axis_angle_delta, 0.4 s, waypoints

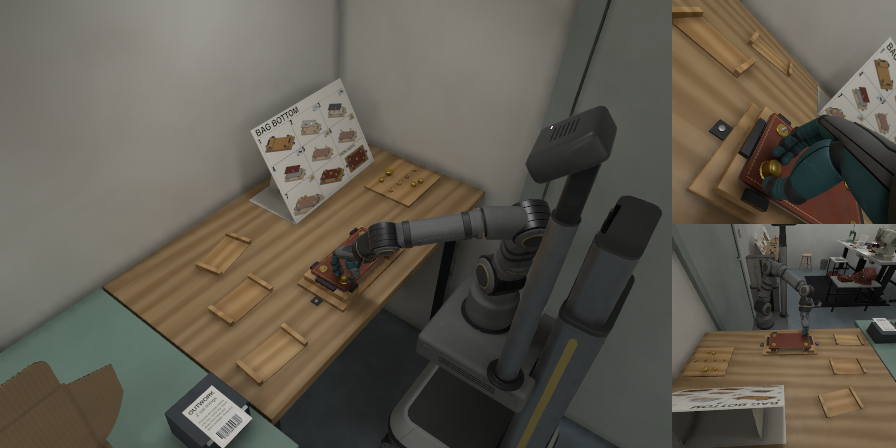R 358 272 61, 0 1 -100, 98 -18 -1, 24, tips 12 21 104, 20 58 106, 6 57 105. Base. Camera -179 1008 1006, 46 -60 -65, -79 -62 1

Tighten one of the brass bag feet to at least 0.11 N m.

position: 0.0 0.1 3.3; rotation: -0.79 -0.61 0.00 0.6; gripper: 2.4; thumb: 0.0 0.0 0.0; index: 0.0 -0.1 0.0
